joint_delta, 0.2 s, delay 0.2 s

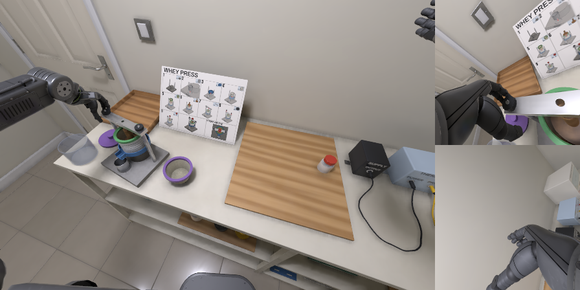R joints 1 123 24 129 -129 63 14, 519 -309 1444, 96 29 0, 28 -90 -33, 81, tips 13 -10 103, 18 89 104, 3 90 105, -11 90 102, -24 88 86. L joints 95 65 -102 75 79 -49 25, 617 462 1086, 0 0 -100, -99 -16 0, 53, tips 12 -8 104, 21 -73 105, 3 -73 106, -8 -34 55, -18 -32 50. Torso joints 826. Base. Camera 133 7 1493, 66 3 -75, 5 -100 0

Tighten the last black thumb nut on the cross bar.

R497503502499500500502500 L491472507456522505473495t500493500i499498500m502499500l500500500 B500500500
